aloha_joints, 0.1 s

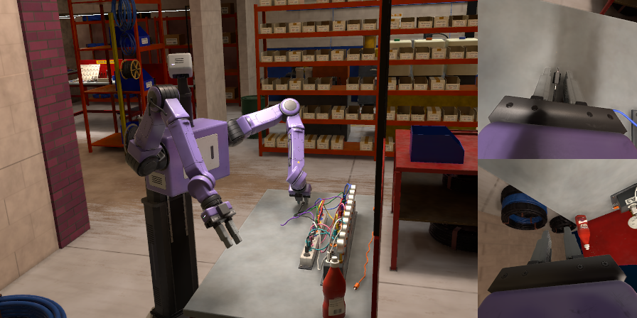R joints 153 -2 -6 120 -22 12 20, 574 -291 187, 68 -6 -73, 9 100 0, 27. L joints 129 58 11 123 -75 -99 22, 311 450 23, -26 59 -76, 91 41 0, 27. Torso joints 675. Base. Camera 1528 -1254 859, -66 70 -29, 73 68 -5
[2.251, 1.019, 0.189, 2.147, -1.304, -1.728, 0.386, 0.29, 2.679, -0.035, -0.113, 2.099, -0.388, 0.204, 0.342, 0.29, 0.675, 0.000, 0.000, 0.000]

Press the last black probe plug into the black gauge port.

[2.251, 1.020, 0.189, 2.147, -1.306, -1.726, 0.384, 0.29, 2.679, -0.035, -0.113, 2.099, -0.388, 0.204, 0.342, 0.29, 0.675, 0.000, 0.000, 0.000]
